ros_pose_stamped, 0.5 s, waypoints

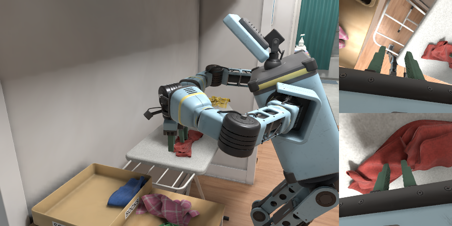R 477 68 914, -5 -10 -99, -24 -96 11, 24. L 448 351 1014, 4 -12 -99, 22 -97 13, 42. Base. Camera 155 1249 1466, 30 -90 -33, -95 -32 -1
right_pose: {position: {x: 0.4774, y: 0.0682, z: 0.9139}, orientation: {x: 0.991, y: -0.124, z: -0.017, w: 0.055}}
right_gripper: {position: 0.0244}
left_pose: {position: {x: 0.4477, y: 0.3510, z: 1.0139}, orientation: {x: 0.992, y: 0.110, z: 0.011, w: 0.064}}
left_gripper: {position: 0.0420}
base: {forward: 0.0000, left: 0.0000, turn_left: 0.000}

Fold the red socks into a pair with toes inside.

right_pose: {position: {x: 0.4840, y: 0.0879, z: 0.9402}, orientation: {x: 0.992, y: -0.119, z: -0.002, w: -0.050}}
left_pose: {position: {x: 0.4476, y: 0.3510, z: 1.0141}, orientation: {x: 0.992, y: 0.110, z: 0.011, w: 0.064}}
base: {forward: 0.0001, left: 0.0000, turn_left: 0.000}
